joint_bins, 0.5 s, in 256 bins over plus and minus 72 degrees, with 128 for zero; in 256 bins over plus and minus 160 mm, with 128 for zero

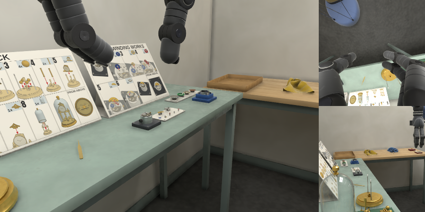R joints 124 -10 -103 89 -70 34 123, 610 331 298, -1 1 -100, 36 93 0, 73, tips 0 -56 177, 15 40 170, -15 40 170. Torso joints 686. Base. Camera 444 548 314, 49 -82 -29, -86 -51 -2

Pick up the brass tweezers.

128 128 128 128 128 128 128 52 128 143 114 128 114 126 128 114 126 128 128 128 128
